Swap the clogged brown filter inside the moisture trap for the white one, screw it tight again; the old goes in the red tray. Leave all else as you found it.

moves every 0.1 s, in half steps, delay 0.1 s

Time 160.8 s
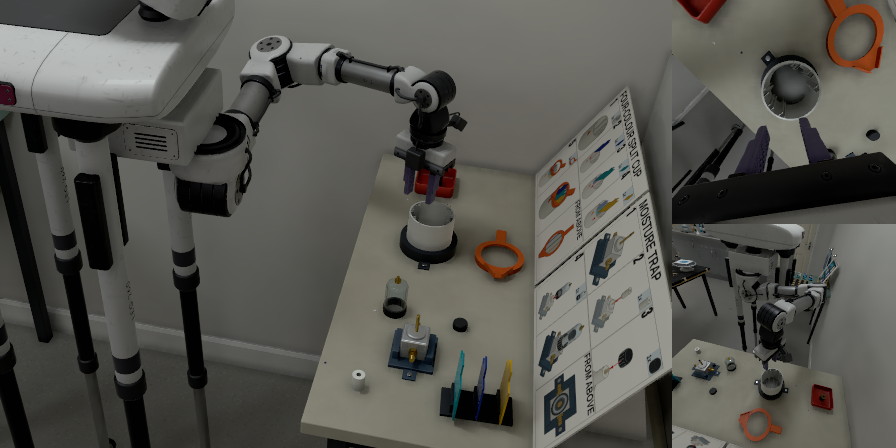C536 R552724576500600501577501437041e479677629

R466500389497506500500e543484481
R465500387e551482475
R463500388500504500500e558480471
R463500388500504500500e565478463
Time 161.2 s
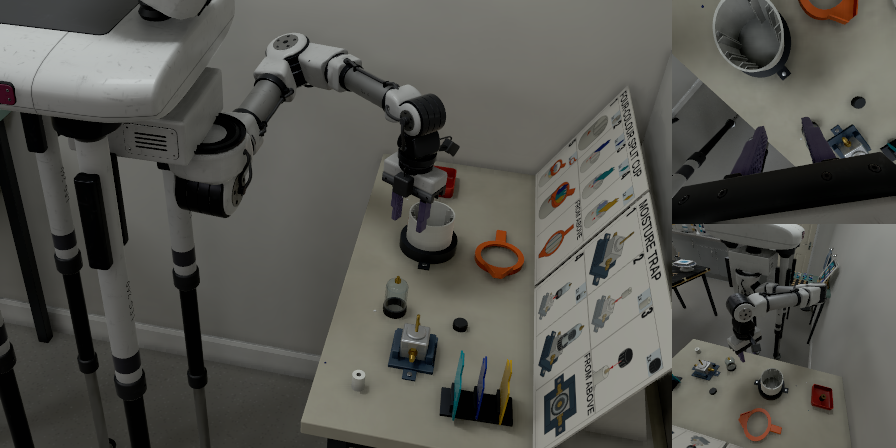C536 R544724553500600500575500434047e487673625

R463500388498506501500e569476455
R465500390
R465500390497504500500
R465500390499504498500
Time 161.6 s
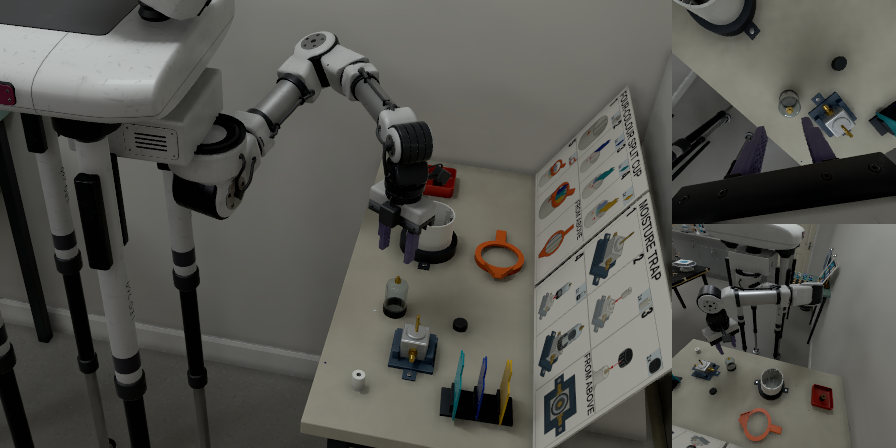C536 R537724533500600501574501432047e502668616

R462500389500504500500
R462500389500504500500e585502413
R463500388498506501500e582508406
R465504390
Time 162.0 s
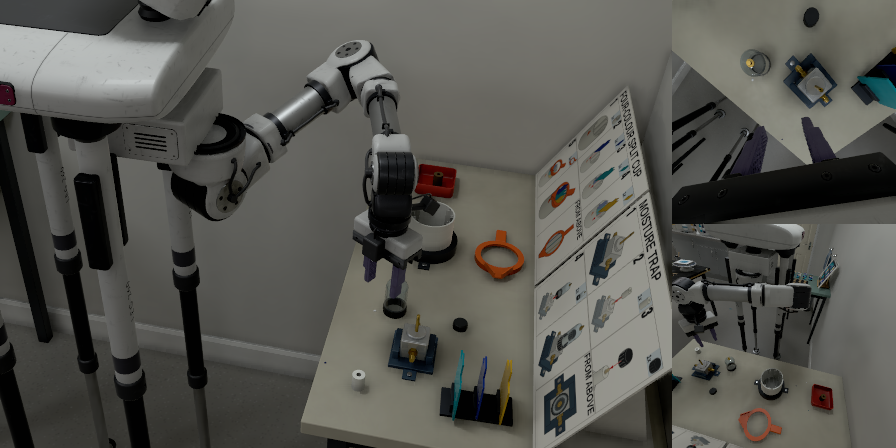C536 R528724507500600501571500430047e519665600

R464518395500504500500
R468536405499504498500
R478564432499504498500
R488584459497504500500
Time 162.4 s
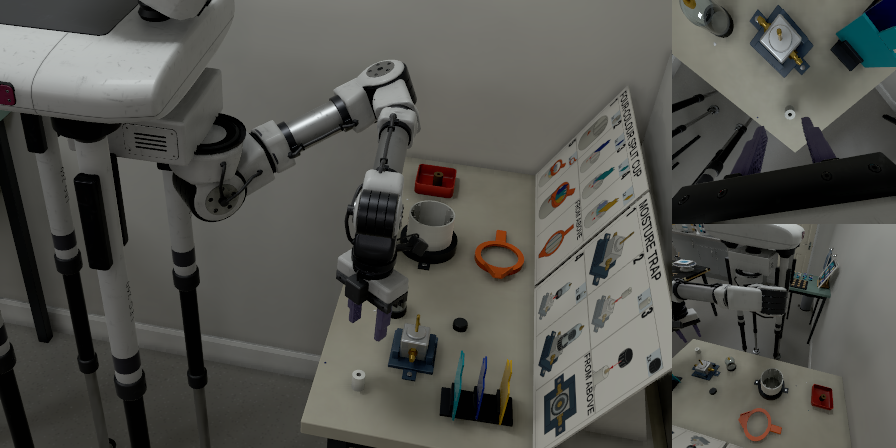C536 R521729486500600501569500428047e532664578

R494582482498504501500e520532476
R496564495498504501500
R500534500
R500512500
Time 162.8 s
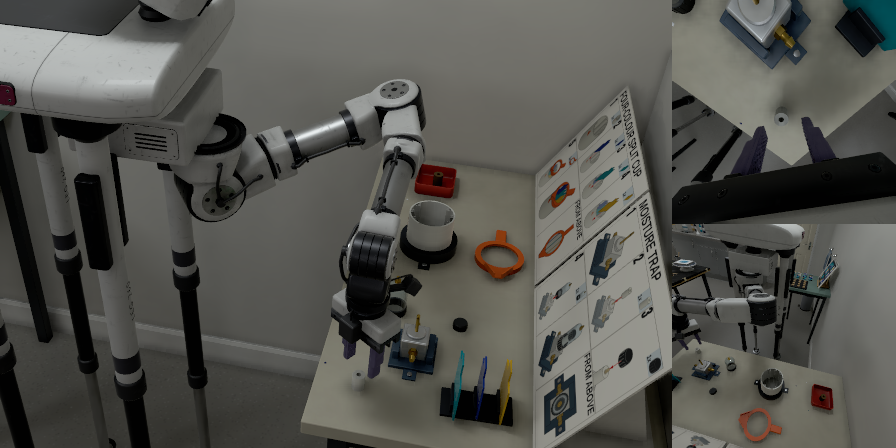C536 R520744483499600500567501426047e537670571

hold
hold
R498520504
R496542508
R496552505
